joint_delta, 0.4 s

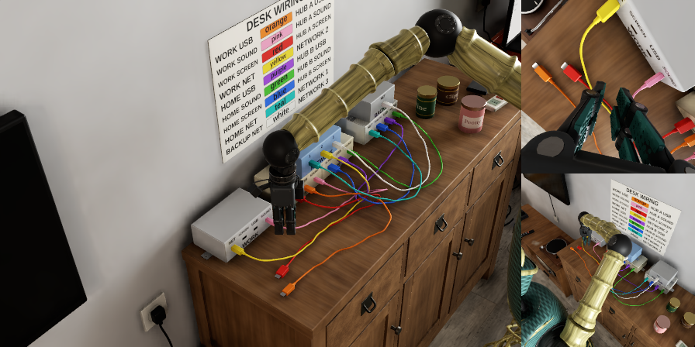R joints 120 -8 65 81 -53 -69 40, 659 321 93, -1 1 -100, 58 -82 -2, 20. Torso joints 559. Camera -136 1241 1211, 54 -57 -62, -76 -65 -6

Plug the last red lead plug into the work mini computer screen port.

R462485557491449461198530
